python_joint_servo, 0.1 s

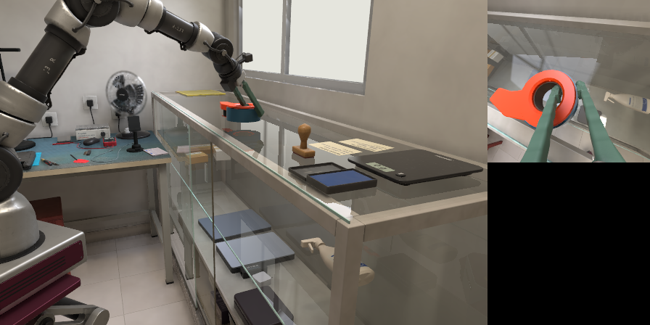R joints 31 30 3 82 16 28 -25, 699 -317 721, 64 -18 -74, -27 -96 0, 31. Torso joints 122. Camera -399 -757 902, 88 38 -29, 40 -92 0
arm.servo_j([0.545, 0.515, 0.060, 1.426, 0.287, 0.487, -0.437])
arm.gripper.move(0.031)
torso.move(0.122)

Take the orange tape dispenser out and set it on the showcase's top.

arm.servo_j([0.555, 0.549, 0.071, 1.402, 0.293, 0.471, -0.449])
arm.gripper.move(0.021)
